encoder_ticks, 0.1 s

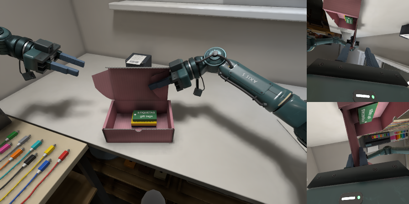R joints 69 30 -61 80 -60 60 -57, 537 3 142, -1 91 -42, -100 -1 0, 10. L joints 81 53 -68 65 142 -84 102, 551 244 199, 3 -91 -42, 100 2 4, 46. Torso joints 243. Base. Head 0 40. Camera 114 0 421, 77 0 -64, 0 -100 0
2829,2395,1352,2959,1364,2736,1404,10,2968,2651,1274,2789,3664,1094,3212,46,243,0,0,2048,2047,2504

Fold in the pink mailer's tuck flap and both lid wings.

2830,2395,1352,2960,1363,2736,1404,0,2977,2581,1262,2668,3649,1050,3190,46,243,0,0,2048,2048,2504
